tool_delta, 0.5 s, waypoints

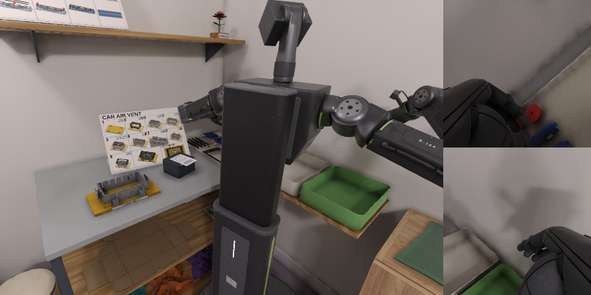R 578 253 796, -47 85 23, 46 2 89, 81, tips 13 -10 103, 18 89 104, 3 90 105, -11 90 102, -24 88 86. L 51 517 1414, 8 99 6, -77 10 -63, 3, tips 13 -33 102, 19 -48 104, 5 -49 104, -8 -34 55, -18 -33 50. Base. Camera 578, 1 40 92, 100 -4 0

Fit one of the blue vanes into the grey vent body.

R500500500500500500500t500500500i500500500r500500500 L494496508500499499508t499505502i501497501m500498501r500500501l500500501 B500500500
